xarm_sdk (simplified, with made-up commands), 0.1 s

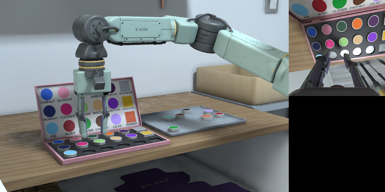R 562 427 66, 0 1 -100, -20 -98 -1, 39. Base. Camera -332 812 345, 84 -50 -20, -52 -86 -1
arm.set_servo_cartesian([561.6, 426.8, 66.4, -179.6, -0.1, -11.4])
arm.set_gripper_position(280)
base.move(0.0, 0.0, 0.0)

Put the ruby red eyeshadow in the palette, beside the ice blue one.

arm.set_servo_cartesian([572.6, 371.0, 66.4, -180.1, 0.1, -18.4])
base.move(-0.2, -0.2, 0.0)
